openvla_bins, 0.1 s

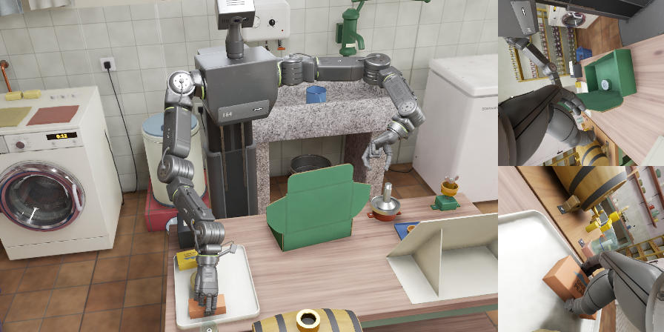R -116 389 1246, -19 86 48, 18 51 -84, 42, tips 13 11 104, 20 67 106, 5 66 105, -8 34 54, -18 33 49. L 408 3 1404, -11 96 -24, 95 3 -31, 35, tips 13 -15 104, 20 -63 105, 5 -63 105, -8 -34 56, -17 -33 50. Base. Camera 1004, -4 -85 -52

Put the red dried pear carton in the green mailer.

128 124 126 128 128 128 84 128 128 128 128 127 128 128 127 128 128 128 127 128 128 128 128 128 128 128 128 128 112 128 128 128 128 128 128 128 128 128 128 128 128 128 128 128 128 128 128
